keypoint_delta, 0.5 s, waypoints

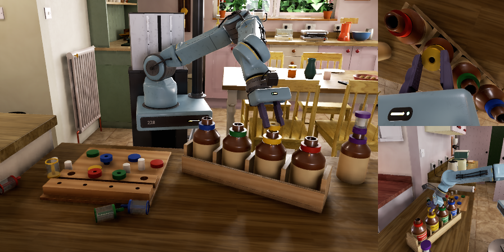R 203 274 767, 19 83 -53, -94 -1 -35, 31. Base. Camera 464, 0 35 94, 100 -1 0

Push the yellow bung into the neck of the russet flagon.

R499512501494499495509500501 B500500500
